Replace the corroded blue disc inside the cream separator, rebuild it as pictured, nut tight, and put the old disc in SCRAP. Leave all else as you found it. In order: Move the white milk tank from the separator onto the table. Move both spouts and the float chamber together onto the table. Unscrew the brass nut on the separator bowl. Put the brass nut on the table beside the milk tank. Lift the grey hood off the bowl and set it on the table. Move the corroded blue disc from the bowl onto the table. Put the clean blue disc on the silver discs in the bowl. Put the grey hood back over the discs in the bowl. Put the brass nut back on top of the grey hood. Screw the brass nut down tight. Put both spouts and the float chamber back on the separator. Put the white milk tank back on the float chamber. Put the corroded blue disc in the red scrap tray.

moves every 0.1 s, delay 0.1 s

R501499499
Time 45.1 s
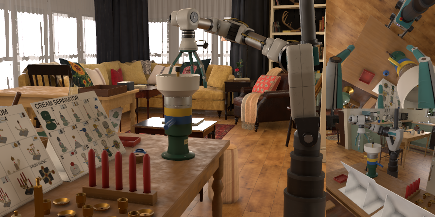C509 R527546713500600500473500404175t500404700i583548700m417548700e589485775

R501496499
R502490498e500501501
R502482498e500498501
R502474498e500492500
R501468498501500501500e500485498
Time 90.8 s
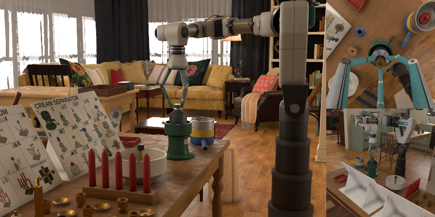C509 R514563672500600500597500477040t500473699i523513700m477513699e565483744

R501499499501573500500e502499502
R501499499501574499500
R501499498500570500500
R501499499500549500500
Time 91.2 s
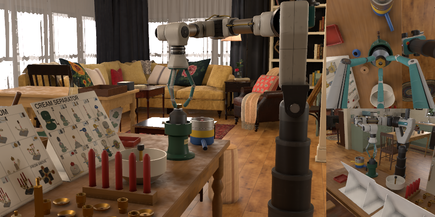C509 R514562672500600500545500411040t500473699i523513700m477513699e565483744

R501499499500526500500
hold
hold
hold
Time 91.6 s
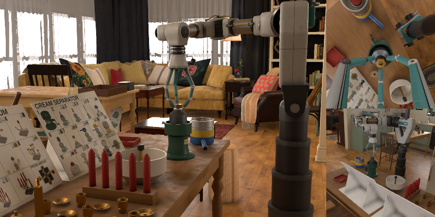C509 R514562672500600500514500401040t500473699i523513700m477513699e565483744

hold
Rt500505500i495497500m504497500
R500499498500499500500t500511500i490494500m509495500
Rt500511500i490494500m510494500
R501499499500495500500t500501499i497498499m503499499
R501499499500475500500t500506497i490494496m509495496
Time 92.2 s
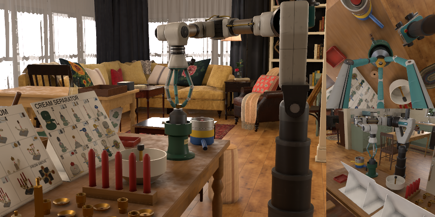C509 R514562672500600500515500401026t500481700i517510700m482510700e565483744

R501499499500452500500t500512495i483490492m517491493
R501499499500435500500t500515495i481488492m521489492e502497502
R501498499500429501500
R501498498500427501500
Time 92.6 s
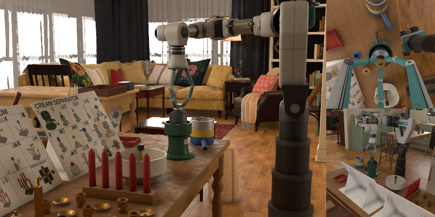C509 R514563672501600500564499423024t500482698i515510699m482509699e565483744

R501498498500426501500i483488493
R501498498500426500500m521491493
R501498498500426500500e501499500
R501498499500426500500
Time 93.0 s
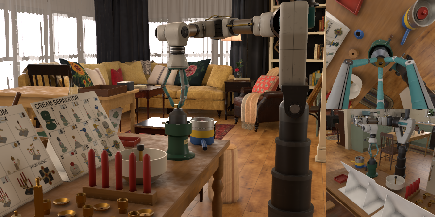C509 R514562672500600500599500489024t500482698i515509699m483509699e565483744

R501498499500426500500
R502498499500427500500
R502498499500427500500
R502498499500427500500e503499503
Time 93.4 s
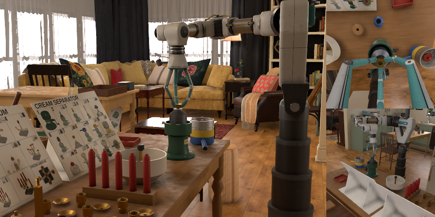C509 R514562672501600500573500569024t500482698i516509699m483509699e565483743

R502498499499426500500
R501498499499426500500
R501498499500426500500t500514496i480490493m518490493e503497503
R501498499500427501500
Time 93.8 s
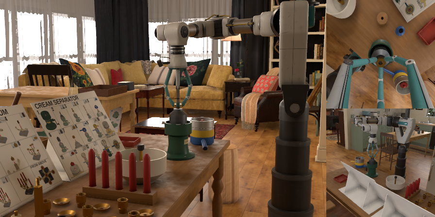C509 R514562672501600500494500600024t500482698i517508699m484509699e565483744

R501498499500427500500
R501498499500427500500
R501499500500426500500
R501498500500426500500e502498501
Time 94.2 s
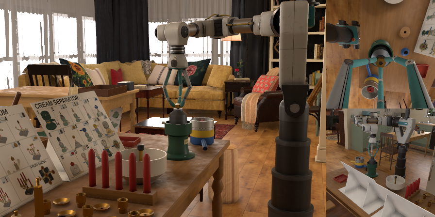C509 R514562672500600500420500560024t500482698i516509699m484509699e565482744

R501498500500426500500
R501499499500427500500
R501499499500431500500
R501499499500451500500
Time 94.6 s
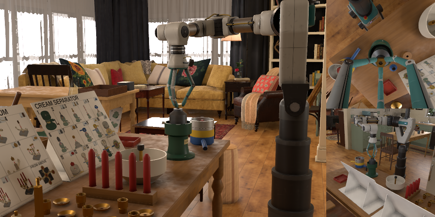C509 R514562672500600500403500478024t500482698i516509699m484509699e565482744

R501499499500473500500
hold
Rt500513496i480489491m518489492
hold
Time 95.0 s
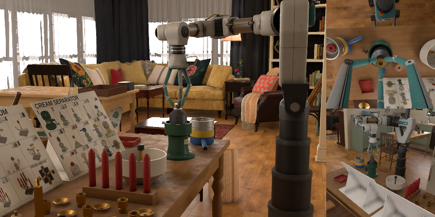C509 R514562672500600500421500438024t500482698i516509699m484510699e565482744

hold
R501498499500501500500t500506498i490494497m510494497
Rt500501500i500500501m500500501
R500498499500501500500t500499500i501501500m499500500
R500499499500505500500t500498500i501501500m499501500
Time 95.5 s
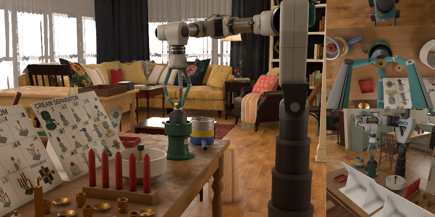C509 R514562672500600499421500439027t500481698i517510700m482510700e565482744

R500499499501525500500t500498500i501501500m499501500
R501499499501548500500t500498500i502501500m498501500
R501499499500565500500t500495500i505503500m496502500
R501499498500571500500t500495501m496502500e503501503
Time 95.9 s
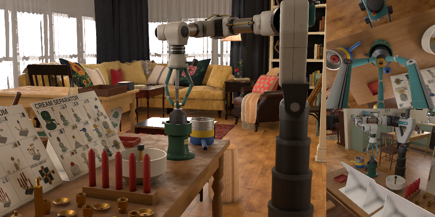C509 R514562672500600500405500469032t500478698i520512700m481511699e565482744

R501499499500573500500
R501499498500573500500t500498501i501500500
R501499498500574500500t500499500
R501499499500574500500
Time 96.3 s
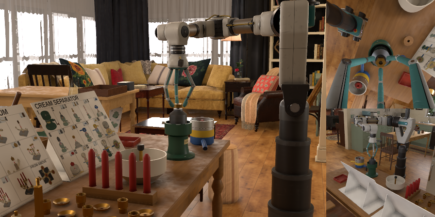C509 R514562672500600500414500552040t500474700i523514700m477513699e565483744

R501499499500574500500e502500501
R500499499500573500500
R500498498501573500500
R501499499501573500500
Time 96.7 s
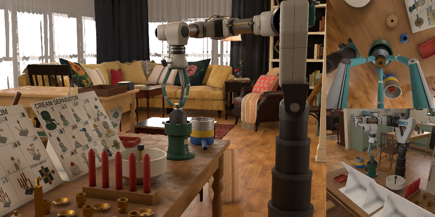C509 R514562672500600499484501599041t500473699i524513700m477513699e565483744

R501499499500574500500
R501499499500574500500e503501502
R501499498500574500500
R500499498501573500500
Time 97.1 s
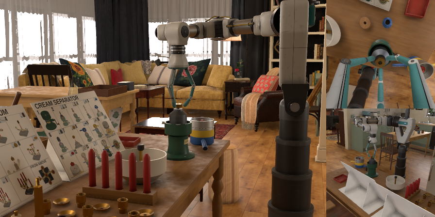C509 R514562672500600500566500575041t500473699i524513700m477513699e566484744

R500499498501573500500
R501499499500573500500e502501501
R501499499500574500500
R501499499500574500500
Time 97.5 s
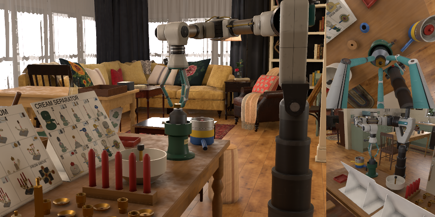C509 R514562672500600500600500499041t500473699i524513700m477513699e565484744

R501499499500574500500
R501499499500573500500
R501499499501573500500e502500502
R501498498501569499500
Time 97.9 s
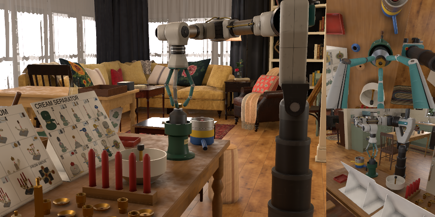C509 R514562672500600499563500423041t500473699i524513700m477513699e566485744

R500499498500549499500
R500499498500526500500
R501499499500509500500
hold
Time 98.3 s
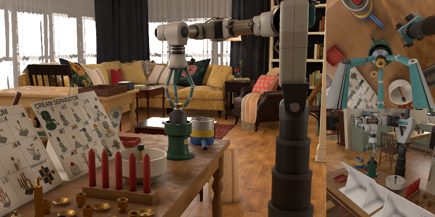C509 R514562672500600500515500401041t500473699i524513700m477513699e565485744

hold
hold
Rt500505500i495497500m505497500
R500499499500499500500t500511500i490494500m510494500
Rt500512500i489494500m510494500
